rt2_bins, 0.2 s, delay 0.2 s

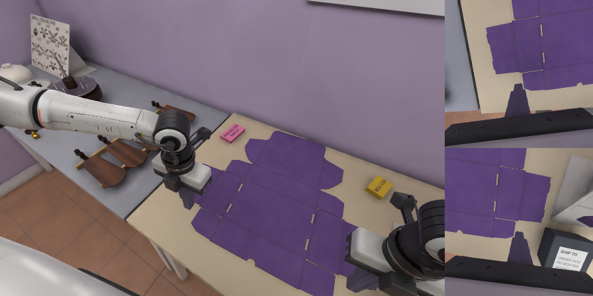R 337 -189 68, 0 1 -100, -10 -99 -1, 0. L 380 219 62, 0 0 -100, -11 -99 0, 0. Base. Camera 145 29 570, 65 26 -71, 36 -93 0

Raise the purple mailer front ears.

0 128 128 127 128 128 128 255 128 128 128 128 128 128 255 128 128 128
